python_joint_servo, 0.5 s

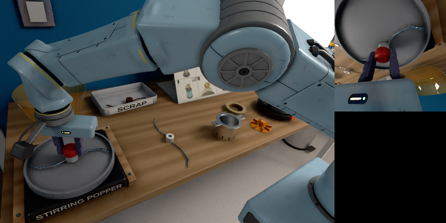R joints -63 61 -24 58 1 77 48, 463 539 79, 0 0 -100, 48 88 0, 31. Torso joints 499. Camera 75 541 440, 67 -48 -57, -51 -85 11
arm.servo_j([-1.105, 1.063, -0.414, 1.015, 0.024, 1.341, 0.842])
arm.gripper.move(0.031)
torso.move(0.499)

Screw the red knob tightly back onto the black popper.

arm.servo_j([-1.211, 1.107, -0.709, 1.068, 0.281, 1.400, 1.837])
arm.gripper.move(0.000)
